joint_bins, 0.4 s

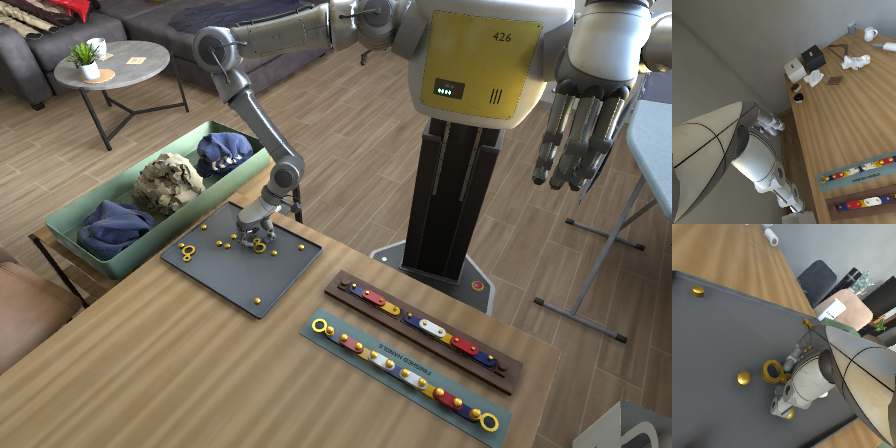R joints 42 78 -109 121 3 -70 147, 415 -450 9, 1 0 -100, 68 -74 0, 12, tips 16 31 122, 18 70 122, 7 47 80, -11 43 72. L joints 100 63 -58 123 83 -96 81, 580 127 582, 0 0 -100, -100 0 0, 104, tips 9 10 133, 25 -112 135, 6 -113 135, -11 -113 131. Torso joints 775. Base. Camera 1056 45 863, -66 -27 -71, -37 93 -1

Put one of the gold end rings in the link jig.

128 128 128 128 128 128 128 17 129 131 128 128 125 128 128 128 128 128 128 128 128 128 128 128 128 128 128 255 128 128 128 128 128 128 128 128 128 128 128 128 128 128 128 128
